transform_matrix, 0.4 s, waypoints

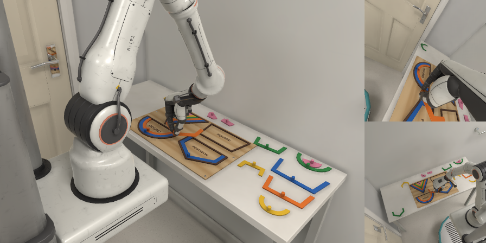R 456 160 74, -4 5 -100, 18 98 5, 0, tips 21 53 176, 23 80 178, 9 64 89, -15 60 80, -31 59 73. Base. Camera -235 -553 690, 62 60 -51, 71 -70 3
matrix: -0.983 0.179 -0.035 0.456 0.177 0.983 0.054 0.160 0.044 0.046 -0.998 0.074; gripper: 0.000; thumb: 0.021 0.053 0.176; index: 0.023 0.080 0.178; middle: 0.009 0.064 0.089; ring: -0.015 0.060 0.080; little: -0.031 0.059 0.073
base: 0.000 0.000 0.000

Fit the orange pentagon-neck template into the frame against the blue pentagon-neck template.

matrix: -0.979 0.203 -0.023 0.455 0.202 0.979 0.034 0.068 0.029 0.028 -0.999 0.059; thumb: 0.023 0.064 0.174; index: 0.025 0.071 0.175; middle: 0.009 0.063 0.089; ring: -0.015 0.061 0.079; little: -0.030 0.059 0.073
